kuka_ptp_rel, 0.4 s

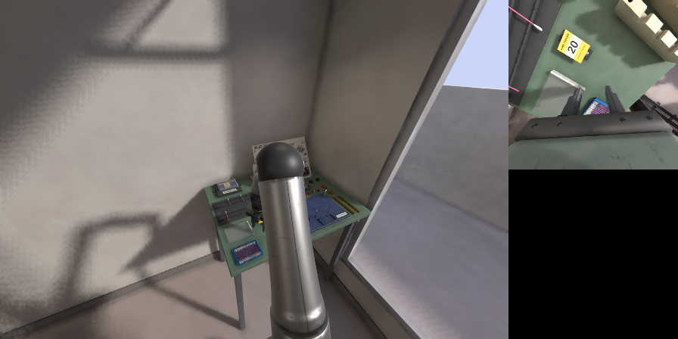R joints 13 31 -4 111 3 38 32, 501 -133 56, 0 0 -100, -77 -64 0, 44. Torso joints 536. Base. Camera 14 113 719, 77 -35 -53, -41 -91 0

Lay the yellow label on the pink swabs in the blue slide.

PTP_REL {A1 7.95, A2 4.70, A3 8.91, A4 -9.67, A5 -6.95, A6 5.22, A7 -23.42}
